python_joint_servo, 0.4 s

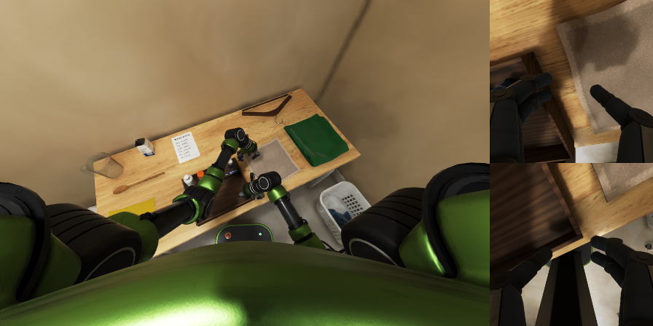R joints -26 -19 113 35 -78 112, 311 -47 94, 0 -4 -100, 2 -100 4, 50, tips 0 -34 145, 12 33 146, -12 33 146. L joints -23 20 69 36 -74 108, 544 -38 85, 0 3 -100, 1 -100 -3, 49, tips 0 34 145, 12 -33 146, -12 -32 146. Torso joints 758. Base. Camera 94 1 942, 44 -2 -90, -4 -100 0
right.servo_j([-0.446, -0.339, 1.981, 0.604, -1.366, 1.958])
right.gripper.move(0.050)
right.move_thumb(0.000, -0.034, 0.145)
right.move_index(0.012, 0.033, 0.146)
right.move_middle(-0.012, 0.033, 0.146)
left.servo_j([-0.404, 0.342, 1.199, 0.626, -1.293, 1.888])
left.gripper.move(0.049)
left.move_thumb(0.000, 0.034, 0.145)
left.move_index(0.012, -0.033, 0.146)
left.move_middle(-0.012, -0.032, 0.146)
torso.move(0.758)
base.move(0.000, 0.000, 0.000)

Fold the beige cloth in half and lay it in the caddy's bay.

right.servo_j([-0.439, -0.338, 1.979, 0.607, -1.370, 1.952])
left.servo_j([-0.406, 0.346, 1.191, 0.625, -1.290, 1.889])
left.move_middle(-0.012, -0.033, 0.146)
base.move(0.015, -0.062, 0.074)
